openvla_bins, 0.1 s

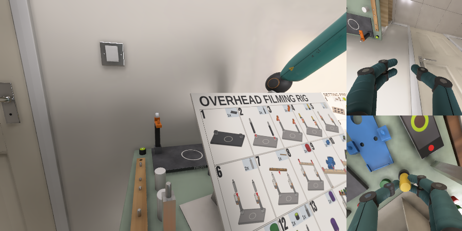R 367 120 472, 4 99 17, 96 2 -29, 14, tips 0 -16 144, 12 15 146, -12 14 146. L -336 -304 184, -15 82 55, -93 7 -35, 28, tips 0 23 145, 12 -22 147, -12 -22 147. Base. Head -46 11. Camera 267, 0 -98 -18

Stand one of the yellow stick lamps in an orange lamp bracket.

123 117 129 128 129 129 0 128 128 128 128 128 128 128 128 128 128 128 128 128 128 128 56 128 128 128 128 128 128 128 128 128 128 128 128 128 128
